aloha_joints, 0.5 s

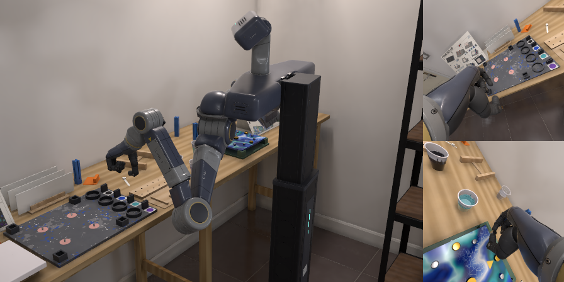R joints 65 61 -38 44 67 -83 -68, 503 -559 107, 0 1 -100, 88 47 1, 2, tips 18 34 106, 18 57 108, 7 45 62, -10 43 56, -22 42 51. L joints 98 56 -47 127 74 -105 7, 322 379 274, 0 0 -100, -100 0 0, 15, tips 17 -26 107, 17 -68 108, 6 -44 74, -10 -40 66, -21 -39 60. Torso joints 620. Base. Camera -589 1463 934, 45 -82 -36, -88 -48 0
[1.711, 0.981, -0.813, 2.215, 1.292, -1.841, 0.119, 0.16, 0.017, -0.026, 0.107, 0.017, -0.068, 0.108, 0.006, -0.044, 0.074, -0.010, -0.040, 0.066, -0.021, -0.039, 0.060, 1.142, 1.061, -0.659, 0.767, 1.177, -1.455, -1.183, 0.02, 0.018, 0.034, 0.106, 0.018, 0.057, 0.108, 0.007, 0.045, 0.062, -0.010, 0.043, 0.056, -0.022, 0.042, 0.051, 0.620, 0.000, 0.000, 0.000]

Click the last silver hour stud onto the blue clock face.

[1.712, 0.982, -0.813, 2.216, 1.292, -1.842, 0.120, 0.16, 0.017, -0.026, 0.107, 0.017, -0.068, 0.108, 0.006, -0.044, 0.073, -0.010, -0.040, 0.066, -0.021, -0.039, 0.060, 1.102, 1.069, -0.621, 0.521, 1.161, -1.306, -1.311, 0.00, 0.018, 0.039, 0.104, 0.020, 0.050, 0.105, 0.007, 0.045, 0.062, -0.010, 0.042, 0.056, -0.021, 0.041, 0.051, 0.620, 0.000, 0.000, 0.000]
